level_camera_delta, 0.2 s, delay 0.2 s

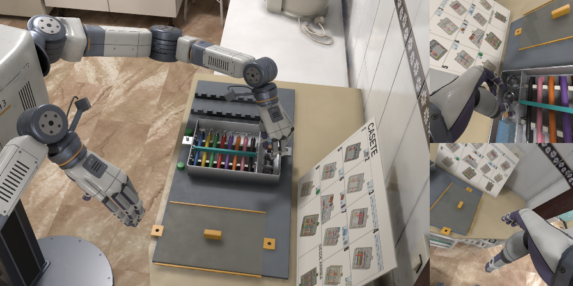R -190 810 637, 0 100 0, 94 0 -33, 96, tips 15 -12 123, 21 106 124, 4 106 125, -13 107 122, -28 104 102. L 172 1005 986, 1 100 4, -46 -3 89, 19, tips 15 -26 124, 21 -68 125, 5 -53 98, -9 -33 67, -20 -34 60. Base. Camera 1078, 1 71 71, 100 -2 0

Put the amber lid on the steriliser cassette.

R500500500 L496498494500502500501t500500500i500500500m500498509r500500499l501500500 B500500500
